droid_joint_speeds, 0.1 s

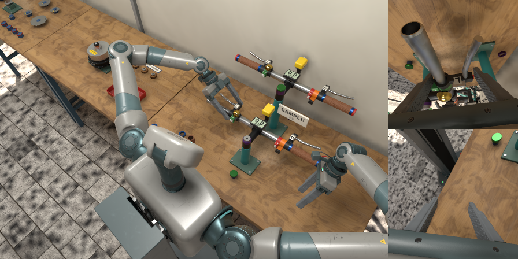R joints 118 51 -125 117 -49 79 -63, 412 -254 170, -47 19 -86, 83 44 -36, 71. L joints 111 64 -121 114 -49 42 124, 547 211 168, 8 -70 -71, 99 12 0, 95. Torso joints 711. Base. Camera -108 -372 1279, 33 47 -82, 73 -68 -9

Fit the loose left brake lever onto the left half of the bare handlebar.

[0.00, 0.01, 0.00, -0.01, 0.00, 0.00, -0.01, 0.44, 0.00, -0.01, 0.00, 0.00, 0.00, 0.00, 0.01, 0.22, 0.000, 0.000, 0.000, 0.00]
